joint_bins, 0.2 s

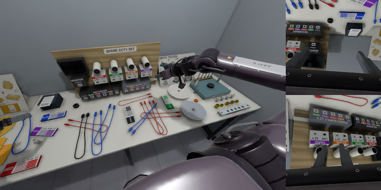R joints 18 103 -16 120 -36 -2 106, 554 -354 317, 76 20 -61, -25 97 0, 26. L joints 64 93 -55 119 -47 -5 101, 554 357 316, 76 -20 -62, 25 97 0, 110. Torso joints 742. Base. Head -26 44. Camera 128 -35 656, 64 -31 -70, -44 -90 0

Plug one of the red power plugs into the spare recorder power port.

128 128 128 128 128 128 128 60 128 128 128 128 128 128 128 255 128 136 80 121 128 128
